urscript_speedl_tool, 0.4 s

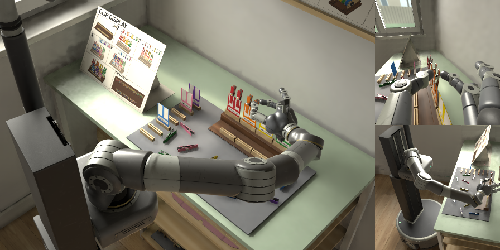R 261 1176 1326, -45 13 88, 89 9 44, 14, tips 0 -21 176, 30 96 176, 0 17 178, -30 96 176. Base. Camera 1361, 0 69 72, 100 0 0

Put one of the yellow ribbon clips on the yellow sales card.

speedl(in_tool([0.015, -0.003, -0.013, 0.00, 0.00, 0.00]), a=5)
rq_move(215)
set_thumb([0.000, 0.001, -0.002])
set_index([0.000, 0.051, -0.034])
set_middle([0.000, 0.003, -0.001])
set_ring([0.000, 0.047, -0.034])
set_base([0.000, 0.000, 0.000])
